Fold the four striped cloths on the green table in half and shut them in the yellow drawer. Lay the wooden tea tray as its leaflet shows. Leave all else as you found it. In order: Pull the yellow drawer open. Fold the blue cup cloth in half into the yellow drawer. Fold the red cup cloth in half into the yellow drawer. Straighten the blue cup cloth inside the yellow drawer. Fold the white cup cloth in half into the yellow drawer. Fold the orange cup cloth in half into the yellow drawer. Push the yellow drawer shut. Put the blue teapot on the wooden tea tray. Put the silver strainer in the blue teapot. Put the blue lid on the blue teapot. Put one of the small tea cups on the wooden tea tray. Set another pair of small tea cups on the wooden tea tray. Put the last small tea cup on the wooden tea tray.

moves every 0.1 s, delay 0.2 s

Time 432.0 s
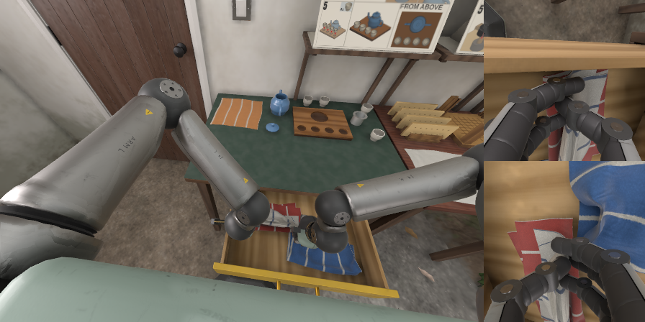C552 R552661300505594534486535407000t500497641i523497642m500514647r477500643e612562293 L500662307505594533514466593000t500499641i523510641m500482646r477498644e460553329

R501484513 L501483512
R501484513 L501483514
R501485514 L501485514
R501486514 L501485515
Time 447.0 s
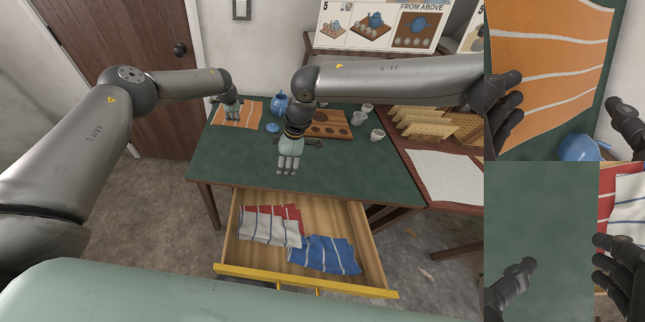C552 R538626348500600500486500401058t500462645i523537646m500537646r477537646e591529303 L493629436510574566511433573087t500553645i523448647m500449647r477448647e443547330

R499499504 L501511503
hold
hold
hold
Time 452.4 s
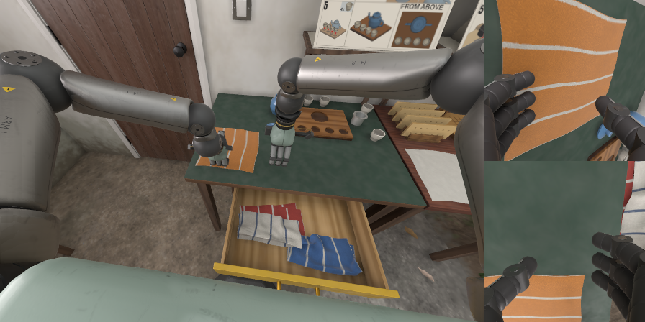C552 R533626359500600500486500401058t500462645i523537646m500537646r477537646e581529307 L480631369507580559510440580063t500542645i523461647m500461647r477461646e410539324

R489501516 L487496516488501502500t500498500i500501500m500501500r500501500e498494498
R489501516 L487496517488501502500t500493499i500502500m500502500r500502500e502494500
R489501516 L487497517488501502500t500499500i500497500m500497500r500497500e505498502
R488501516 L487498516488500501500i500498500m500498500r500498500e508498503
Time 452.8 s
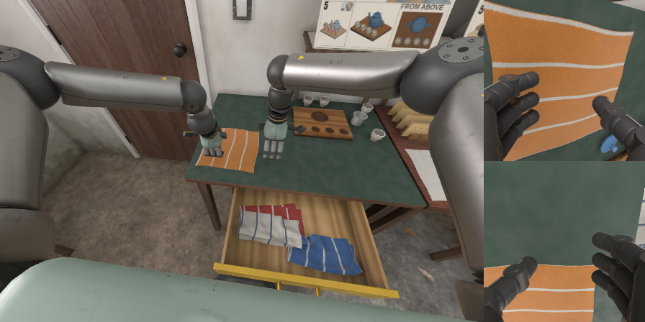C552 R529627366500600500486500401058t500462645i523537646m500537646r477537646e572531310 L474630376505589544512455589056t500539645i523465646m500465646r477465646e406537322

R488502516 L489499514488500501500e513499505
R489502514 L490499513489500502500
R489503513500501501500 L491500512489500502500
R489503513 L491500511489500502500
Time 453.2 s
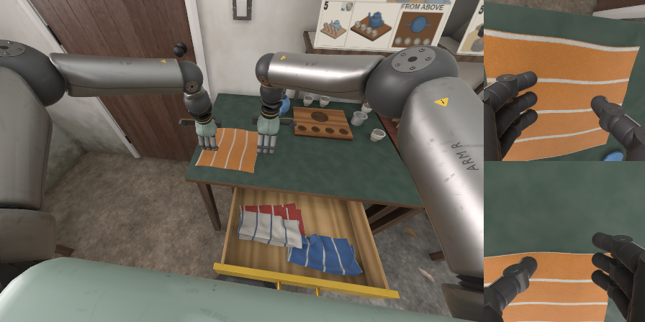C552 R523628374500600500486500401058t500462645i523537646m500537646r477537646e561534311 L469629383504596527514473595057t500538645i523464646m500463646r477464646e409535323

R489503513500500500500 L492501510490500502500
R490503512 L492502510491500501500
R490502510 L493502509491500501500
R492503508 L494502507492500502500
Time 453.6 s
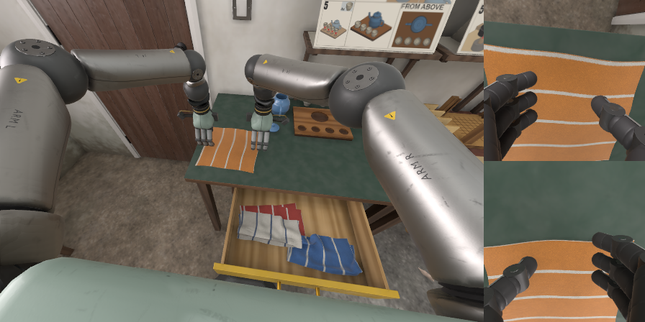C552 R518629380500600499485499401058t500462645i523537646m500537646r477537646e548539312 L465630388501599511514489598057t500538645i523463646m500463646r477463646e417536326

R493503507e472519494 L496502506493500502500
R495501504 L497501504495500501500
hold
hold
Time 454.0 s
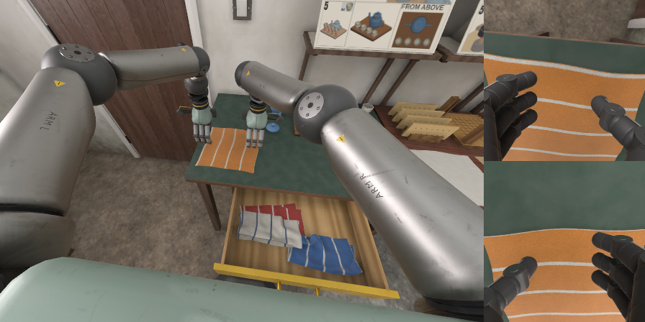C552 R514631385500600499485499401058t500462645i523537646m500537646r477537646e533548310 L462632392499600498514502599057t500538645i523463646m500463646r477463646e430539329

R501499497
hold
hold
hold
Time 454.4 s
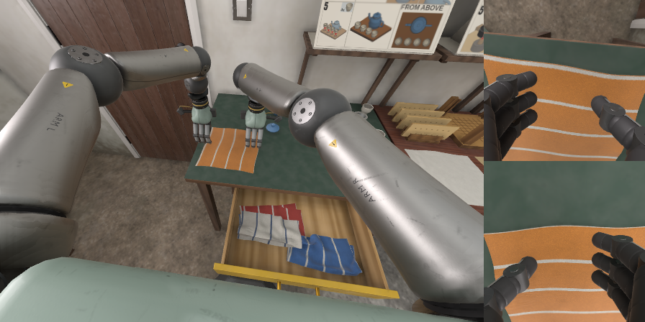C552 R514631385500600499485499401058t500462645i523537646m500537646r477537646e532548310 L462632392499600498514502599057t500538645i523463646m500463646r477463646e431539329

hold
R503499495 L502498498
R504498494
hold
L501499498
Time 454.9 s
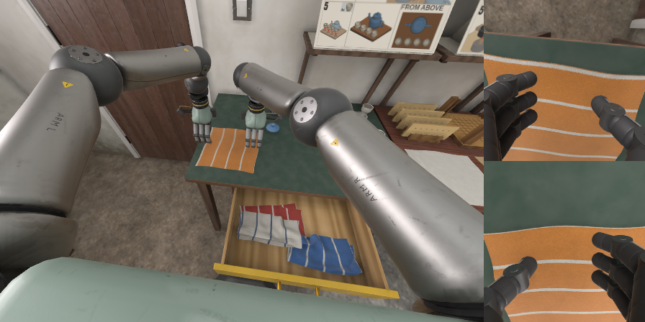C552 R514631385500600499485499401058t500462645i523537646m500537646r477537646e533548310 L462632392499600498514502599057t500538645i523463646m500463646r477463646e431539329

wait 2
R501501497 L500501498
R501507497e498512499 L501507498e504511501
R502516497e498521500 L501515498e504520501
R502521497e498524500 L500521498e504524501
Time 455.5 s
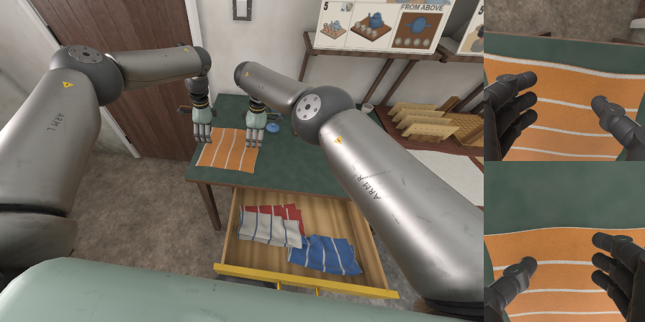C552 R514631385500600499485499401058t500462645i523537646m500537646r477537646e533547310 L463632392499600498514502599057t500538645i523463646m500463646r477463646e431539329

R501520497e499522500 L500520499e504521501
R501515497e499520500 L501516498e504519500
R502507497 L501507498e504512500
Le505507501
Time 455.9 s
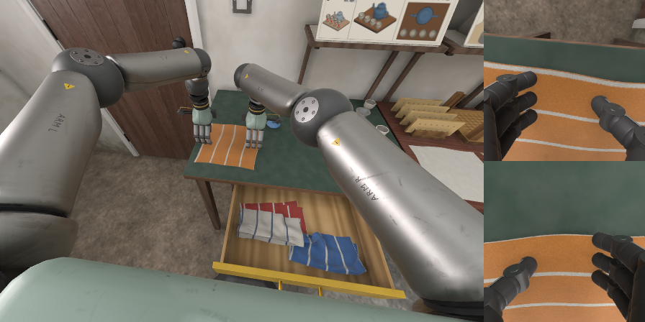C552 R514632385500600499485499401058t500462645i523537646m500537646r477537646e533548310 L462634392499600498514502599057t500538645i523463646m500463646r477463646e431540329

hold
hold
hold
R501503495t500501500i500499500m500499500r500499500 L500502499t500499500i500501500m500501500r500501500
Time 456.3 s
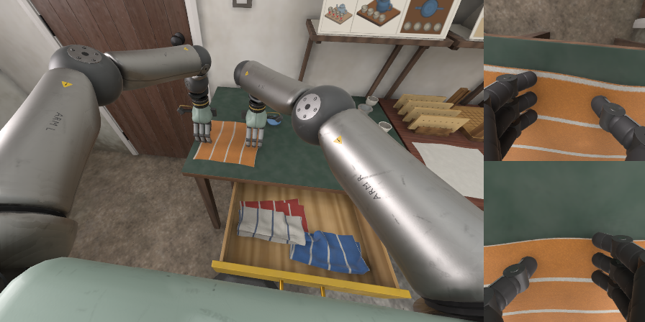C552 R514630385500600499485499401058t500462645i523537646m500537646r477537646e533547310 L463632392499600498514502599057t500538645i523463646m500463646r477463646e431539329

R501505493i500499500m500500501e506499501 L500504499501500499500i500501500m500500501r500500501
R501504494t500506499i500497500m500497500r500497500e505499501 L500503499t500494499i500503500m500503500r500503500
Rt500501500i500499500m500499500r500499500 Lt500499500i500501500m500501500r500501500
Rt500502500i500499500r500499500 Lt500497500i500502500m500502500r500502500
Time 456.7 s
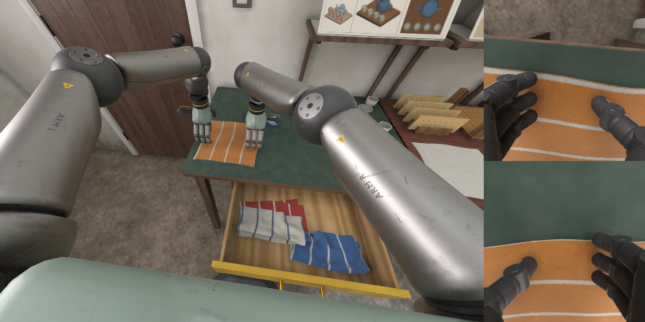C552 R514632384500600499485499401057t500462645i523537646m500537646r477536646e535547310 L462633392500600499514501599056t500538645i523464646m500464646r477464646e430540329

Rt500510498i500494499m500494499r500494499 Lt500490498i500506499m500506499r500506499
Rt500501500i500499500m500499500r500499500 Lt500498500i500501500m500501500r500501500
Rt500504500i500498500m500498500r500498500 Lt500501500m500501500
Rt500496501i500501501m500501501r500501501
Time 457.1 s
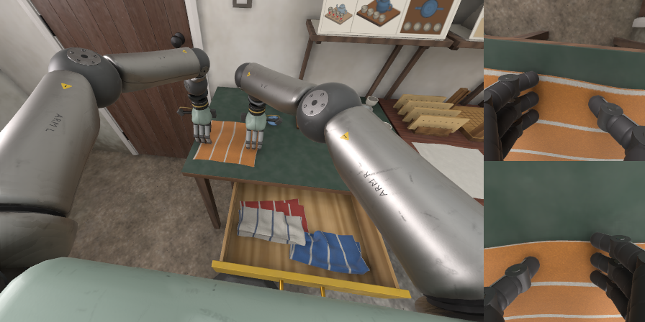C552 R514632384500600499485499401052t500465645i523535646m500535646r477534646e535546311 L462633392500600499514501599050t500534644i523466646m500466647r477466646e430540329

R501501497 L500501498r500499500
R501503497 L500503498
R501504497 L501504499
R502504497 L501503499
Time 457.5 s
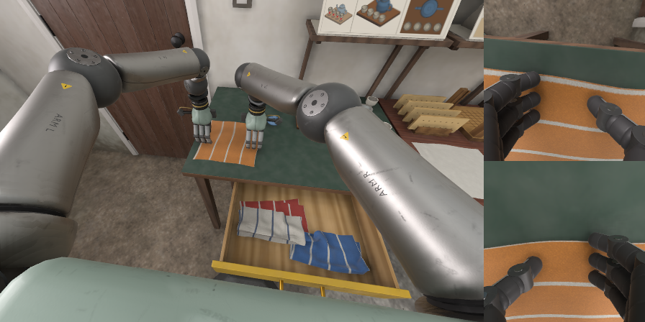C552 R514633384500600499485499401049t500466645i523533647m500534647r477533647e535546311 L462634392500600499514501599049t500534644i523467646m500467646r477466646e429540329

R502505497 L501504498
hold
R501505498r500501500 Lt500501501
Li500500501m500499501
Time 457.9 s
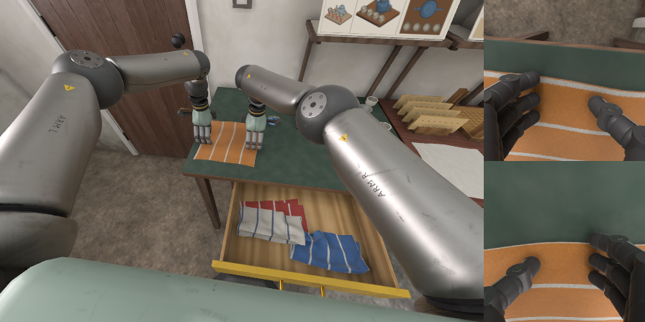C552 R514634384500600499485499401050t500465645i523533647m500533647r477533647e535548311 L462635393500600499514501599050t500535644i523467646m500467646r477467646e430541330

R501505498500499500500 L501504499r500500501
hold
Rr500501500 Lt500502501
hold
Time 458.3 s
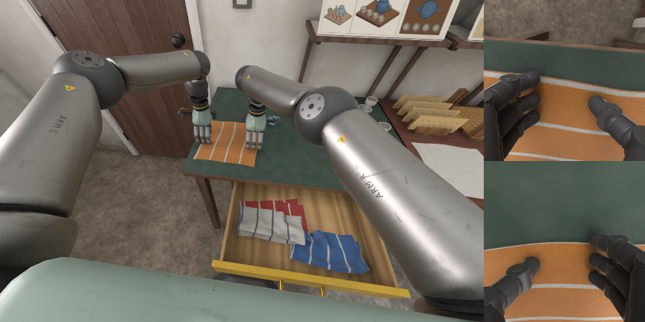C552 R514634384499600499486499401051t500465645i523533647m500533647r477533647e535548311 L462635393500600499514501599050t500534645i523466647m500467646r477466646e430541330

hold
Rt500503500i500496500m500497500r500497500 Lt500497500i500504500m500503500r500504500
R501505498499500500500t500507500i500493500m500493500r500493500 Lt500493500i500507500m500507500r500507500
Rt500510500i500490500m500490500r500490500 Lt500490500i500511500m500510500r500511500
Rt500512500i500488500m500488500r500488500 Lt500494500i500512500m500512500r500513500
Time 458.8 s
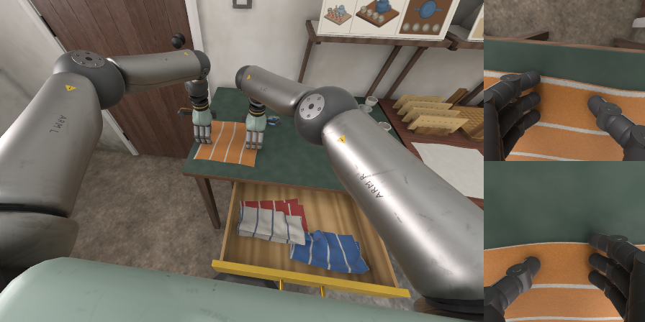C552 R514634384499600499485499401050t500466645i523532647m500533646r477533647e535548311 L462634393500600499514501599049t500534645i523467647m500467647r477467647e430541330

Rt500512500i500494500m500499500r500494500 Lt500498500i500505500m500504500r500504500
Rt500505500i500494500r500495500 Lt500489497i500507498m500504498r500504498
Rt500506500r500496500 Lt500480494i500512497m500507497r500507497
R501505497t500504498i500497499m500496499r500498499 L500505499t500474492i500515497m500510497r500510497
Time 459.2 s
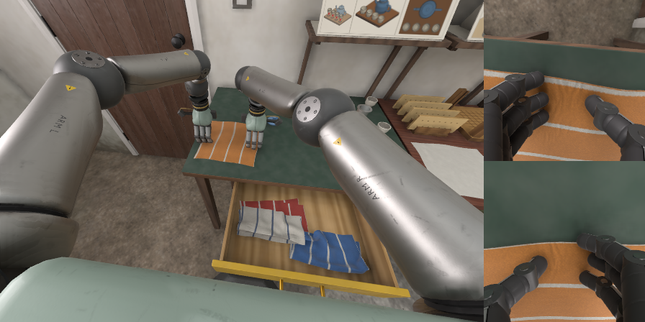C552 R514634385499600498485498401042t500473645i523522647m500533647r477523647e534549311 L462634393500600499514501599038t500532646i523470647m500475647r477476647e430541330

Rt500512496i500494498m500491499r500495498 Lt500479493i500514497
Rt500520493i500491497m500486498r500491497 Lt500486495i500515497m500507498r500507498
Rt500521492i500490497m500486498r500491497 Lt500491498i500512498m500508499r500507499
Rm500486498r500492498 Lt500495500
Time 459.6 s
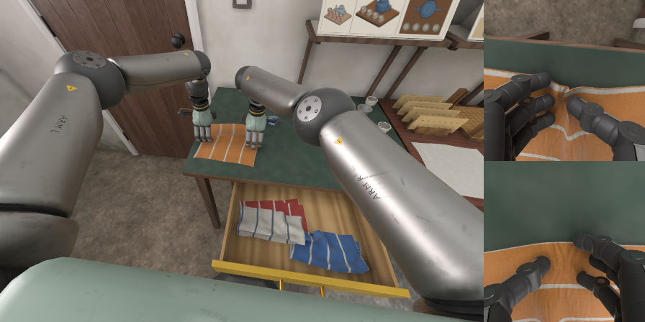C552 R514634384499600498485498401036t500479644i523517646m500533646r477519645e534548311 L462635392500600499514501599009t500510639i523479645m500483644r477485644e431541330

Rt500510497i500494499m500485498r500494499 Lt500500502m500503501r500503501
Rt500503500m500487498r500497500 Lt500503503i500505500r500500501
Rt500497503i500499501m500489499r500499501 Lt500505504i500503501m500502501r500499502
Rt500494504i500501501r500501501 Lt500506503i500501501m500501501r500498501
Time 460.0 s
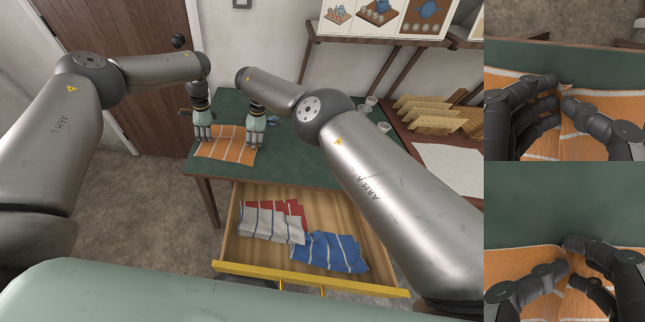C552 R514634384499600497485497401015t500496637i523508643m500529646r477509643e534549311 L462635392500600499514501599001t500505639i523486644m500487644r477490644e431541330

Rt500493505i500502502m500492500r500502502 Lt500506503r500499501
Rt500493503i500502501m500493500 Li500501501r500499501
Rt500494503i500503502r500503502 Lt500504502i500500501m500500501r500499501
Rt500495502i500502501m500494500 Lr500498501
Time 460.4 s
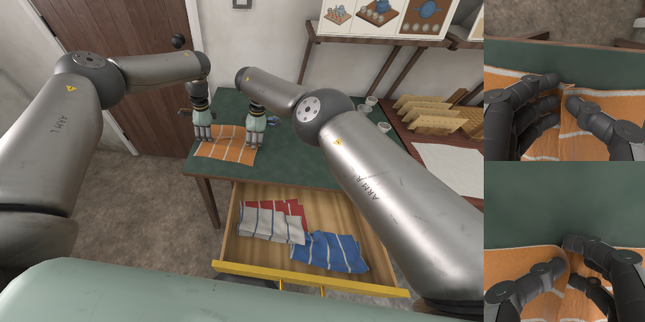C552 R514634384499600497485497401019t500492641i523508645m500528646r477510645e534549311 L462635393500600499514501599006t500511642i523486645m500487645r477489645e430541330

hold
Rt500497501i500501500
Rt500497501m500494500 Lt500503502
Rt500498501 Lt500502501r500499501
Rt500504499i500498499m500491499r500498499 Lt500497499i500503500m500503500r500502500
R502503500t500510496i500494498m500488498r500495498e502501501 L500503500t500491496i500507498m500506498r500506498
Rt500512495i500493498m500486498r500494498e504498501 Lt500487494i500509497m500508497r500507497
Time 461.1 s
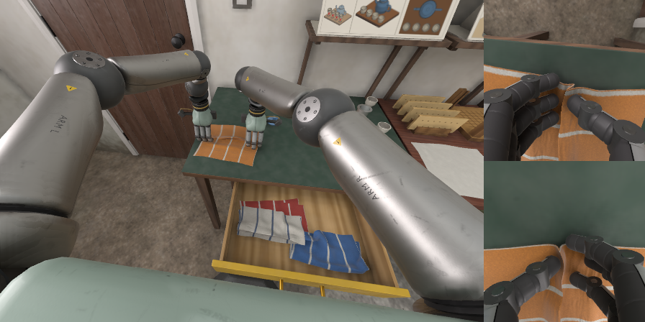C552 R514634384499600497485497401024t500487643i523511646m500529646r477512646e534549311 L462635393500600499514501599008t500512643i523486646m500487646r477488646e430541330

Ri500494498m500486498r500495498 L500502500m500508498r500507498
Rt500507497m500486498r500496499 Li500507498
Ri500497499m500487498r500497499 Lt500493497m500508498
Rt500503499 Lt500493497m500509498r500503499
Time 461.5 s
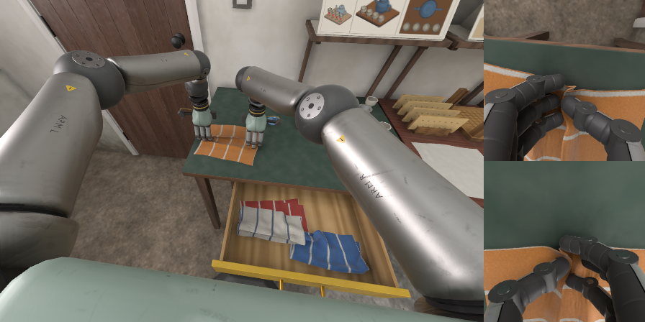C552 R514634384499600497486497401009t500498639i523504644m500525646r477506644e535547311 L462635393500600499514501599000t500505641i523493644m500488646r477494644e430541330

Ri500497500m500488498r500498500 Li500502500m500509497r500503499
R501502500t500502500i500498500r500498500 Lt500493497i500502500
R501501500t500502500i500498500r500497500 Lt500493497i500502500m500510497r500503499
Rt500503499m500490498 L500501500
R502501500i500498500m500490498r500497499
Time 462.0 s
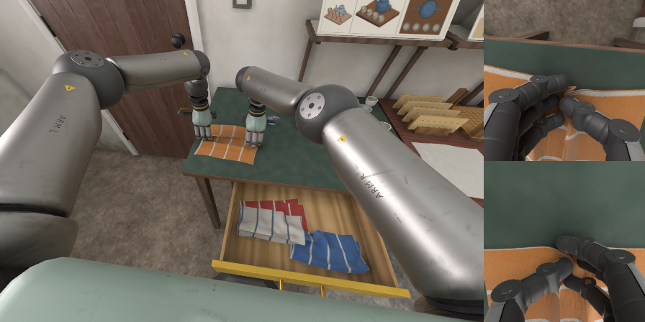C552 R514634384499600497486497401003t500500639i523502643m500521646r477504644e535547311 L462635393500600499514501599000t500504640i523495644m500488646r477495644e430541330

Rt500504499r500497499 Li500502500r500504499
Lt500494498m500511497
Ri500498499m500490497r500497499
Rt500505498m500489497r500496499 Lm500512496
Lt500494497i500502499r500504498
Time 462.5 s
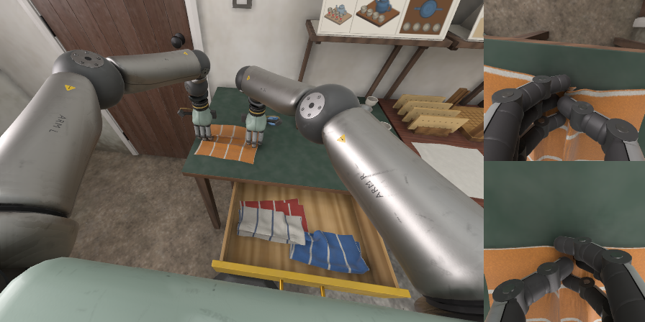C552 R514634384499600498486498401002t500500640i523499643m500519646r477503644e535547311 L462634393500600499514501599000t500502640i523497644m500488647r477496645e430541330

Ri500499500 L500502499
Rr500496498 Lr500505498
Rm500488497 Li500501500
Ri500499500
R501500499 L500501499t500493497m500513496
L500500499
R502499499 L500499499
R502498498t500505498r500496499 L500498499i500501500m500513495
R502497498
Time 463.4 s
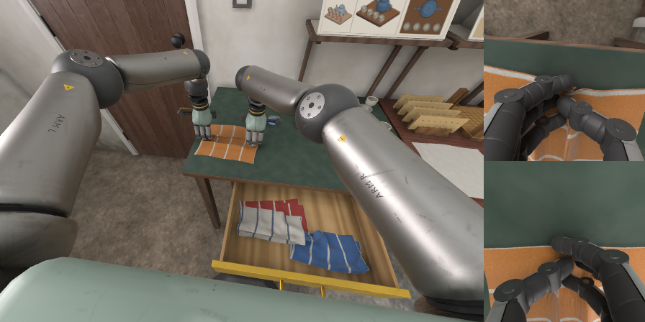C552 R514633384499600498486498401001t500500640i523497643m500519647r477503644e535547311 L462634392500600499514501599000t500501641i523499643m500488648r477497644e430540329

Rt500506497 L501497499t500493497m500513495
R501498498i500499500m500489497r500495498 Li500501500r500505499
hold
Lt500492496m500513495r500505498
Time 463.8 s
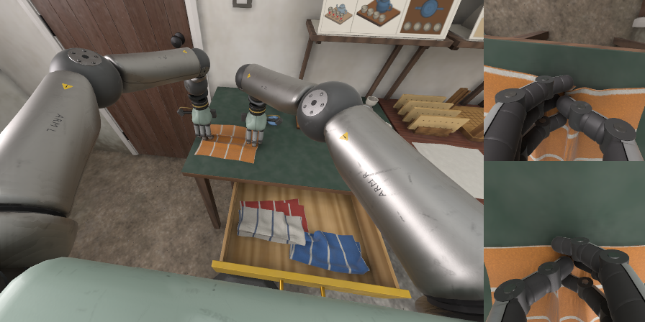C552 R514633384499600498486498401000t500500640i523497643m500517647r477502645e536546311 L462633392500600499514501599000t500501641i523499643m500489648r477497644e430540329

Rt500507497i500499500 Li500501500r500505498
R502499497 L500499498
R502494497m500489496e500495500 L500495498e505498501
R502486497i500499500e499488500 L500487499i500501500m500513495e506490501
R502479497t500507496m500488496r500495498e498482500 L501478499t500492496r500504498e506482501
R501475497e497479499 L501474498e506478501
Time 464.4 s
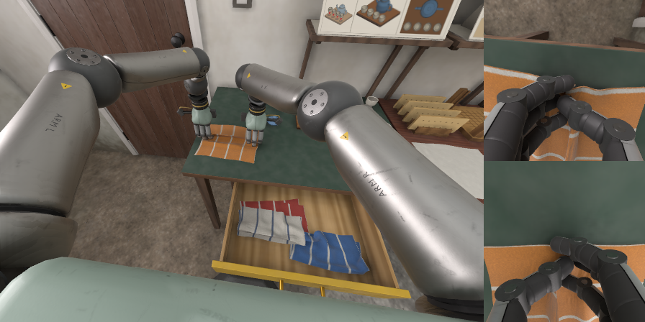C552 R514633384499600498486498401000t500500641i523496643m500517647r477501645e536545310 L462633392500600499514501599000t500501641i523500643m500490647r477499645e430540329

R501473497t500507496e497478499 L501473497i500501499e505477501
R501476497i500499500e497481499 L501476498m500514494e505480501
R501481497e497485500 L500481499r500501500e506484501
R501500497e497504500 L501500499e505502501
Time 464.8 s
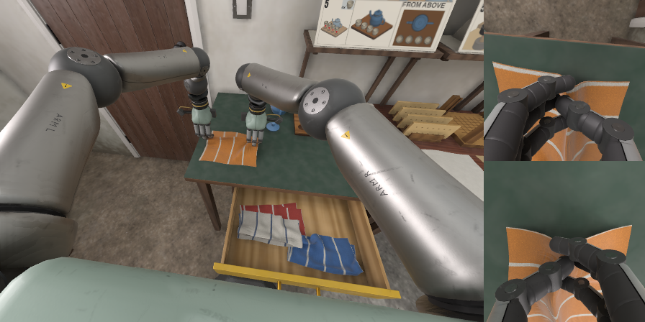C552 R514632384499600498486498401000t500501641i523495643m500517647r477497643e536545311 L462633392500600499514501599000t500500641i523501643m500489648r477503643e430539329

Re498513500 L501507498e504511501
Rt500508496
R502495499
hold
